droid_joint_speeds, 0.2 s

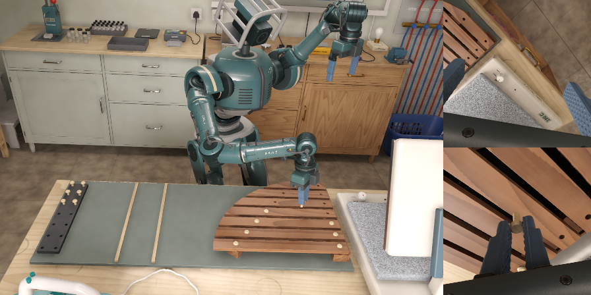R joints 71 26 -60 79 65 -101 27, 565 -148 115, 12 4 -99, -30 95 0, 15. L joints 152 19 -122 75 -35 102 -135, 414 117 451, 1 0 -100, 0 100 0, 110. Torso joints 407. Base. Camera 1175 -984 952, -66 52 -55, 59 81 5

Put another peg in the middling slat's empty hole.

[0.19, -0.68, -0.14, -0.98, -0.09, 0.29, -0.75, 1.00, 0.00, 0.00, 0.00, 0.00, 0.00, 0.00, 0.00, 0.00, 0.000, 0.000, 0.000, 0.00]
